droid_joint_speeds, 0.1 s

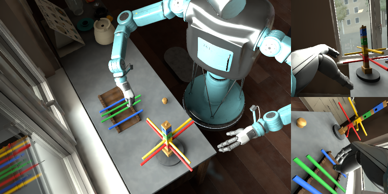R joints 69 58 -66 92 90 -48 -47, 578 -273 803, 22 -6 -97, 40 92 3, 15, tips 15 32 125, 24 61 126, 6 61 125. L joints 31 81 -44 119 122 8 -15, 527 268 895, 40 -64 -65, -87 -4 -49, 96, tips 15 12 123, 21 -106 124, 4 -106 125. Torso joints 213. Base. Camera 1021 340 2094, -35 -37 -86, -58 80 -11

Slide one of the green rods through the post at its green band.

[-0.18, -0.04, -0.03, -0.19, -0.04, 0.16, -0.18, 0.85, 0.000, 0.000, 0.000, 0.000, 0.000, 0.000, 0.000, 0.000, 0.000, 0.00, 0.01, 0.00, 0.01, 0.01, 0.01, 0.00, 0.00, 0.000, 0.000, 0.000, 0.000, 0.000, 0.000, 0.000, 0.000, 0.000, 0.000, 0.000, 0.000, 0.00]
